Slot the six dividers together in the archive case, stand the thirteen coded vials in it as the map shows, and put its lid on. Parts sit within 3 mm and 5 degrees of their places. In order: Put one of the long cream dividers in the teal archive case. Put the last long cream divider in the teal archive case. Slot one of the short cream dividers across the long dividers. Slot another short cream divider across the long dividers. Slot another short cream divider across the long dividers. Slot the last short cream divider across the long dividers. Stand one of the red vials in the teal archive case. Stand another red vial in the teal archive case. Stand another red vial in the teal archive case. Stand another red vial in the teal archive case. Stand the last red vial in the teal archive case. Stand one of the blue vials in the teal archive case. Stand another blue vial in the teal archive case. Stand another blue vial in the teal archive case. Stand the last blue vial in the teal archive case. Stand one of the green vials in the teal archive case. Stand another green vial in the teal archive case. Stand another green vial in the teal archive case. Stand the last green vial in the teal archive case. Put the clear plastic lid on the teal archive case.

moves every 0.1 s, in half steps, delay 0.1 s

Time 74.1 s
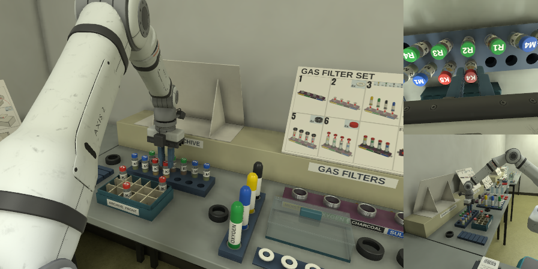C522 R474608442500600500591500459021e466498364

R497438495
R495420488
R486416467
R478426444
R468454422
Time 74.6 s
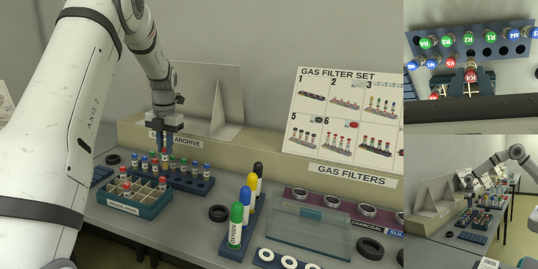C522 R473593440500600500591500459021e464490357

R463478409
R461496402
R461500402
R464500411
R469500425
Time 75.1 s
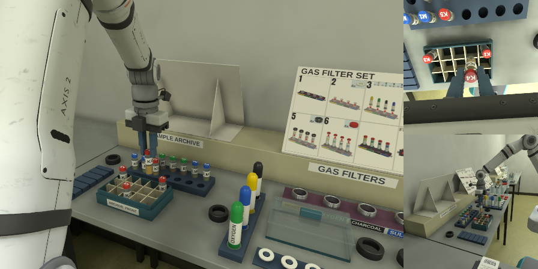C522 R464587417500600501591500459021e460476339

R479500449
R488500468
R494500486
R498500493
hold
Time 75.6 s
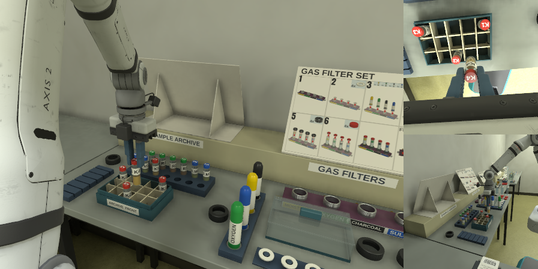C522 R459587405500600500591500459021e458471331

R500498500500498500500
hold
hold
R501530502
R501560502
